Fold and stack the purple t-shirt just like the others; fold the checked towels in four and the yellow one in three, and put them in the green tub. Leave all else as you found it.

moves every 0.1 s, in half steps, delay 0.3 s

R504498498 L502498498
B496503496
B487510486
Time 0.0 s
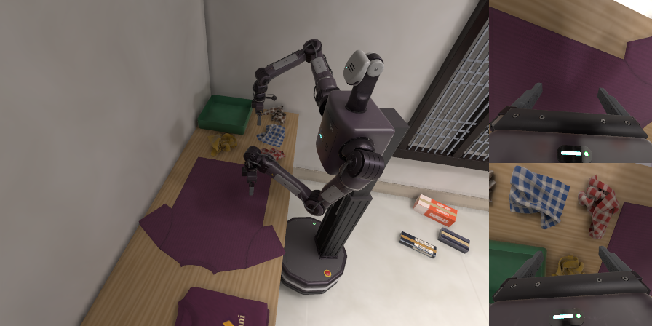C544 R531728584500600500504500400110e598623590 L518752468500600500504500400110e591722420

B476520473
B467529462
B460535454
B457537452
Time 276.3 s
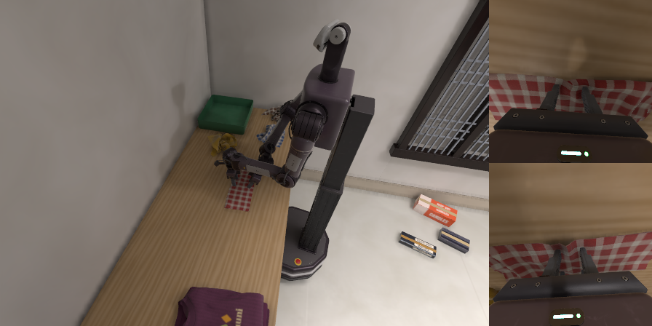C544 R518783497463593508479500402033e576701567 L498783501513599497520500598039e561711450

hold
R504506502502500499490 L502504499499500498490
R504506502502500499490 L502502499499500498490
R503504501500498500495 L503504501500500500494
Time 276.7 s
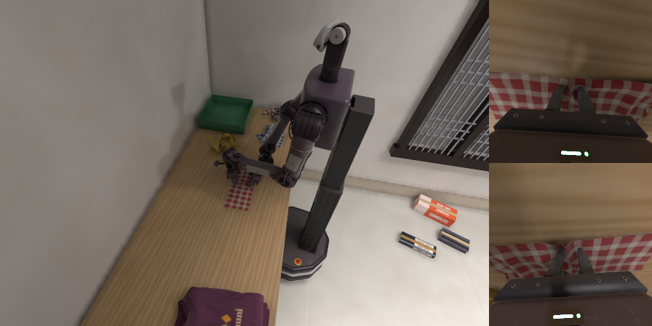C544 R518783497463593508479500402027e576701568 L498783501513599497520500598029e561711450

hold
R504506502 L504502499
hold
hold
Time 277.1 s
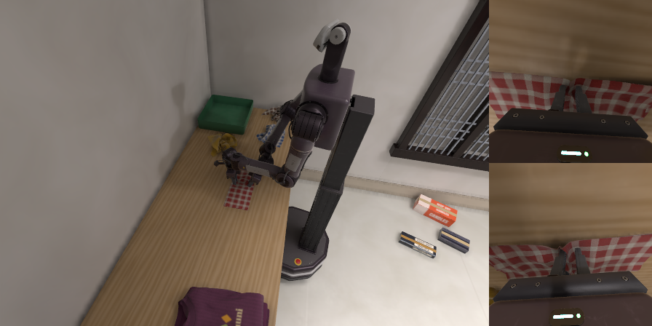C544 R518783497463592508480500402018e575701568 L498783501513599497520500598019e561711450

L502504499
R503506501501500497493 L502504499500500500493
R503506501501500497493 L502502499500500500493
R503504501500500500500
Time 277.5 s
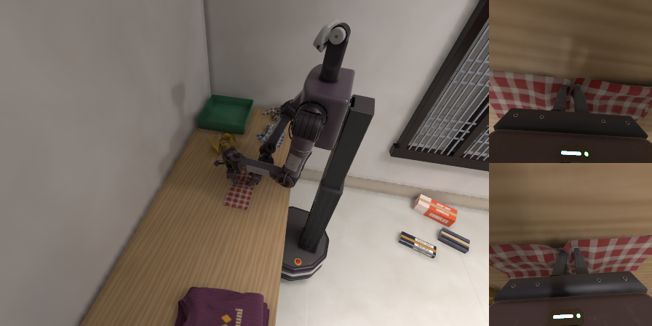C544 R518783497463592507480500402014e575701568 L498783501513599497520500598014e561711450

hold
R503506501
hold
L504504499
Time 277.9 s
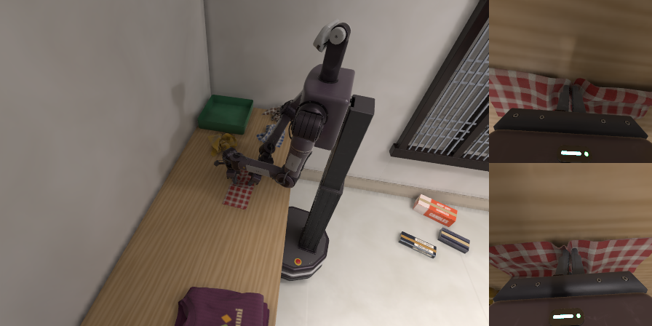C544 R518783497463593508480500402005e576701568 L498783501513599497520500598006e561711450

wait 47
L502504499
Le488500503
Le482498502
Le479498502
Le475496502
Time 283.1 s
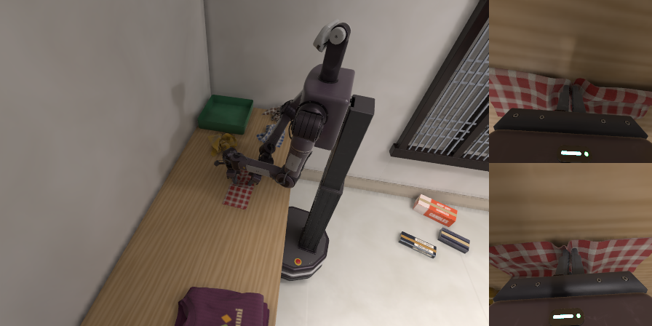C544 R518783497463593508480500402005e576701568 L498783501513599497520500598006e560711450

Le472496502
Le471496500
Le468494499
Le464492497
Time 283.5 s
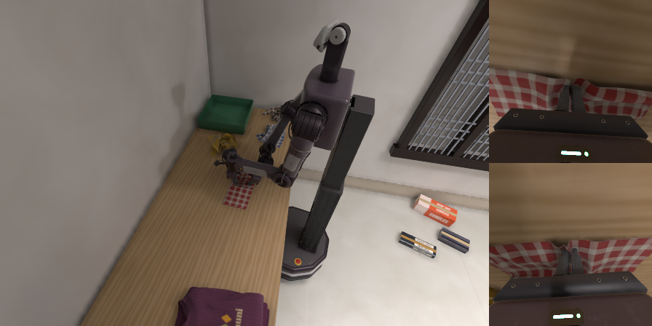C544 R518783497463593508480500402005e576701568 L498783501513599497520501598006e556711450

Le463492496
Le460490493
Le456488488
Le454486485
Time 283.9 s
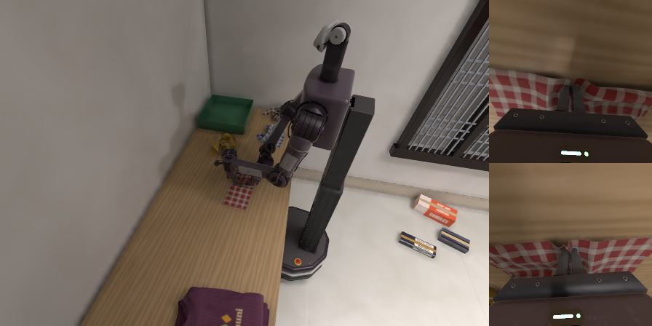C544 R518783497463593508480500402005e576701568 L498783501513599497520501598006e549710449

Le453484483
Le452482482
Le451480480
Le451478480
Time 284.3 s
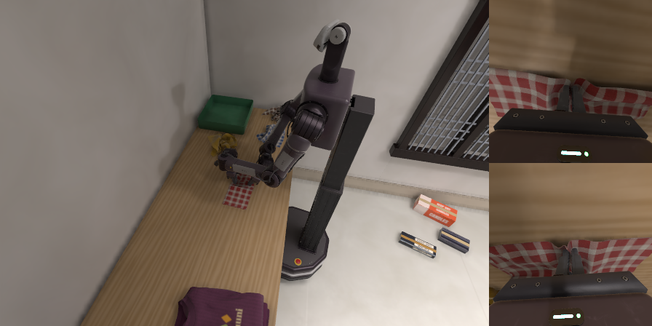C544 R518783497463593508480500402005e575701568 L498783501513599497520500598006e540707446

Le455476482
Le456474484
Le455472487
Le456472488
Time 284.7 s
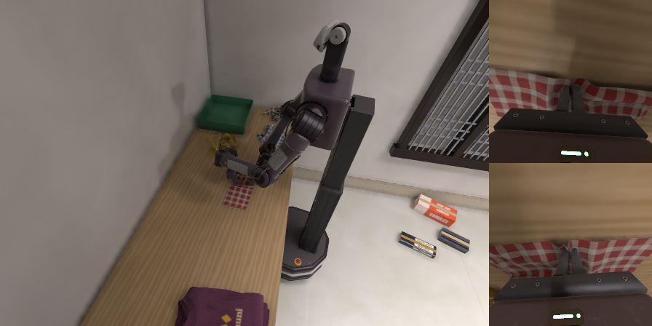C544 R518783497463593508480500402005e576701568 L498783501513599497520501598006e530702442

Le458470492
Le460468493
Le460466498
Le464466500
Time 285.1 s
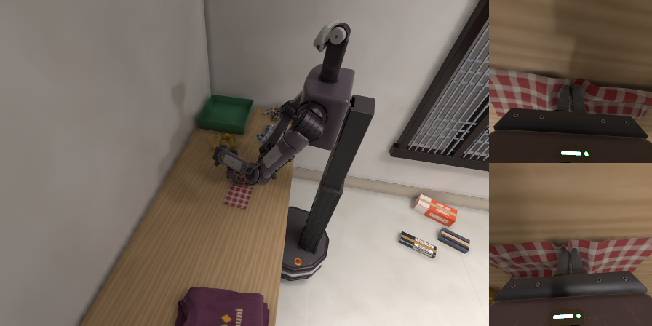C544 R518783497463593508480500402005e576701568 L498783501513599497520500598006e521696439

R501502502 L502496499e473474499
R498492501 L502486499e483484497
R500476500500498500495 L503472501502498499495e489488495
R502462499 L503458501e484480494
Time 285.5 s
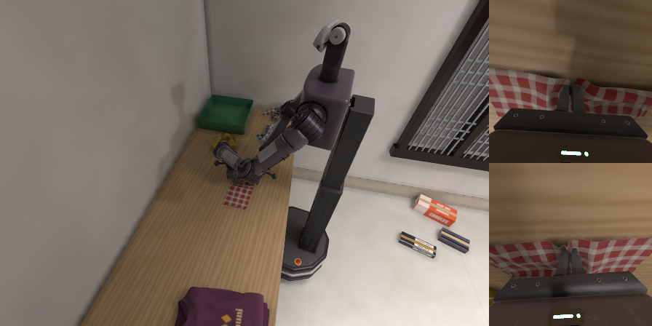C544 R518783497463593508480500402005e576701568 L498783501513599497520500598005e514690438

R503450501 L503448501500500500500e473470496
R502444503 L503442501e473468496
R501442502 L501440502e479472497
R500440500 L498440501e473464499
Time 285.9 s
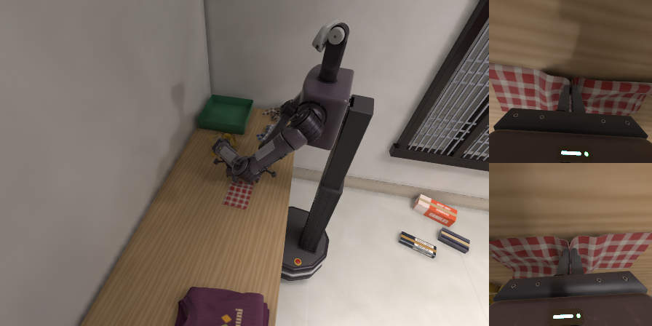C544 R518777497463593507481500402004e578702569 L498776501513599498519500598004e510685435

R498438501 L498438501e464448500
R497438502 L496436501e462438501
R492434503500498500500 L489432502500498500500e463434503
R484430506502496499500 L483430504500496500500e466432503
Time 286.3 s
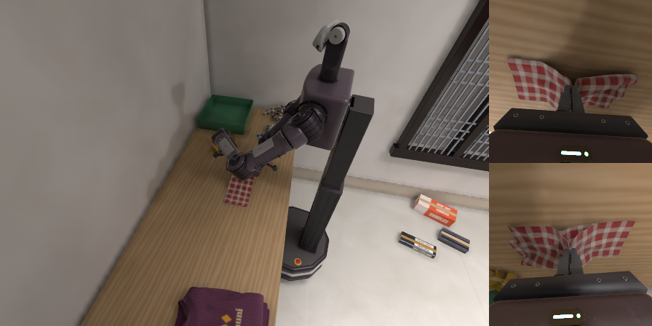C544 R517763497463593507481500402002e583705568 L497763501513599498520500598002e504677434

R477430513503496501500 L478430507502494499500e471434507
R474434515503494501500 L472434509502492499500e477436506
R472446516503490501500 L469444508502492499500e484450508
R475458517503488501500 L472456509502490499500e488458508
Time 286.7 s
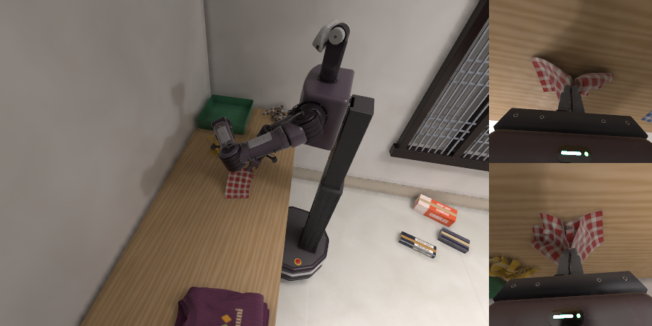C544 R514748498463593507483500402002e590709559 L494748502513599498518499598002e496662433

R476468518504486499500 L477466508503486501500e491462501
R478474522506482498500 L477472508504482499500e495470496
R479478523508478497500 L477478506507476500500e496472491
R479480526509474499500 L479480504509472499500e497472485
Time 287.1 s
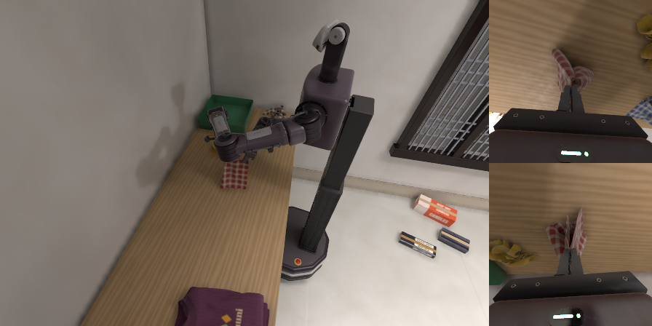C544 R508737502463593506491502400002e591710551 L487737503514599501510498599002e494651434

R480482528511470498500 L480482506510470501500e499476481
R479484531511468498500 L481484508512468499500e502480477
R476486533512468499500 L481484508513466501500e504486473
R475484534514466500500e482494498 L481484508514466503500e506496472
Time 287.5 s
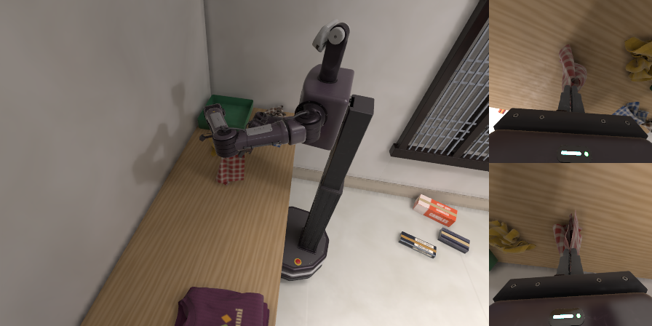C544 R502733507464593504509508401002e591710545 L482732505514599509491492599002e493645430

R473484535514466500500e481496503 L481484511512466504500
R470486534514468503500e481496508 L481486511512466504500
R468484536512468504500e477494513 L477484513512468504500
R467482537512470504500e477492516 L477482516512470504500e508514483
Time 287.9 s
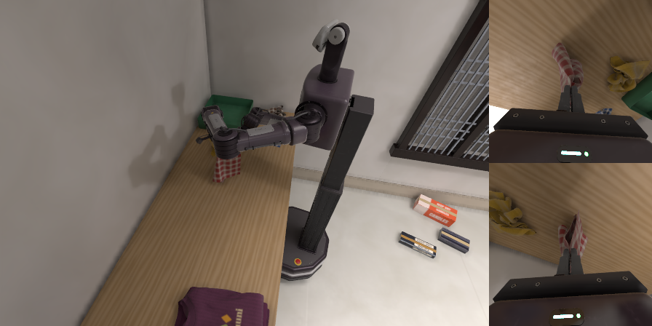C544 R496730514464593504534517408002e588709542 L477729506509597522466483592002e495644423

R464482536512472507500e472492516 L476482518512472507500
R461482538513472508500e468490517 L474482519512472507500
R459480539513472508500e466488521 L471480522513472508500
R457480541512472507500e466484528 L471480524511472509500
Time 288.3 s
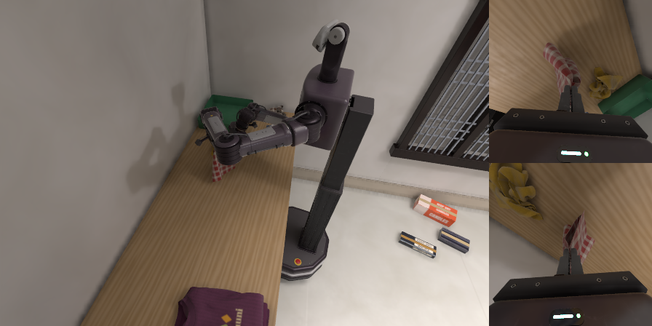C544 R488726521460592503554527420002e583708545 L471726509500595532445473579002e496646419

R456482542511474509500e465482538 L472482526511474509500
R455482544511474512500e464480550 L470482530511474509500
R453482548511474512500e464476558 L468482531511474512500
R448480549511474512500e467470565 L466480532511474512500
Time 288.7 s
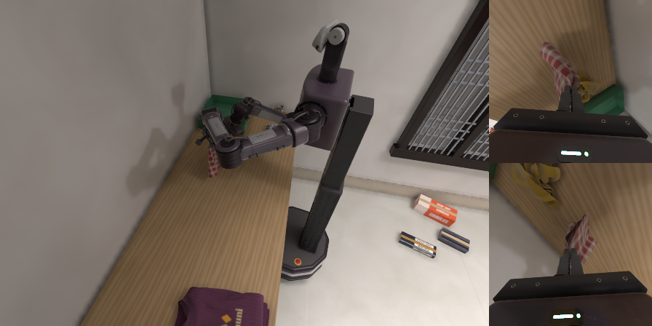C544 R478722530454589502568537437002e576705550 L464722514486591539432463563002e497647418

R447480547509474513500e470466573 L466480535511474512500
R446480548509474513500e473462575 L462480537510474515500
R445480551508474516500e479462569 L462482540508474516500
R442480553507474517500 L461480543508474516500
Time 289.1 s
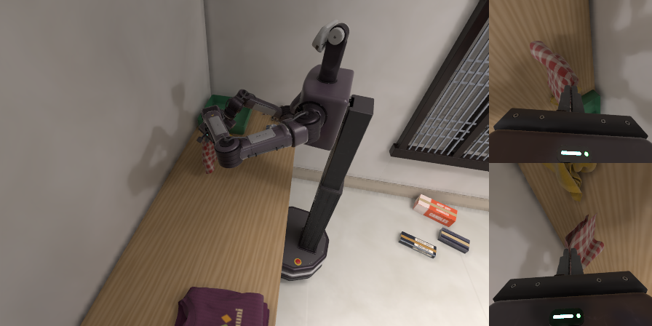C544 R466719540446584499576548455002e570699564 L456718521471586542424453545002e496648421

R440480554507474517500 L460480544507474517500
R440480554507474517500 L458480545507474517500
R438480555506474520500 L456482546507476517500
R436480555504476521500 L456482546505476518500
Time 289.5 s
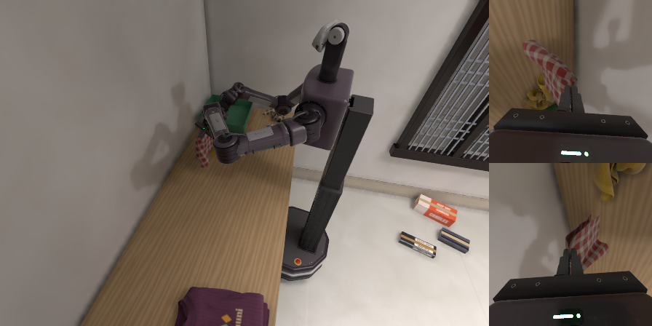C544 R453715551438578492577558474002e565691577 L447714530453579540423441526002e494650430

R441484549502480518500 L461482543502478518500
R451486542503482515500 L467484537503482515500
R468488531502488511500 L478488524502488511500
R483492518500494507500 L489494512500492507500
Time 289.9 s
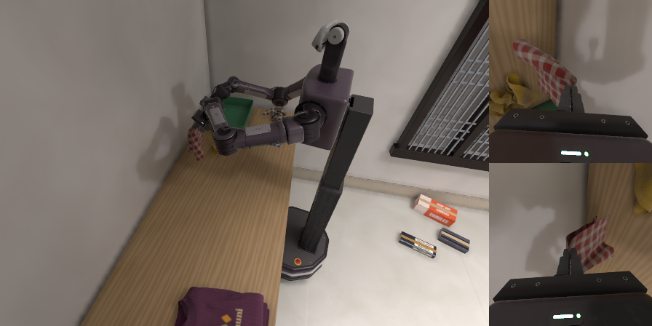C544 R439711562431570482572569491002e560683583 L437711541437570533428431509002e493651444

R494494506501498504500 L497496502
L501498497499500503500e499492510
hold
hold
